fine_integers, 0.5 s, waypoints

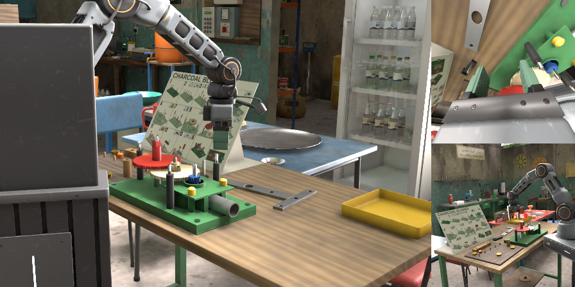R 227 -430 145, 0 1 -100, -97 25 1, 60. Base. Camera -1087 -109 474, 95 -22 -24, -22 -97 1
22680,-42975,14483,-19181,24838,167,5951,0,0,0

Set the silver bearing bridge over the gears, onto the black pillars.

20499,-55327,8981,-10538,29569,119,5950,2,-7,-2
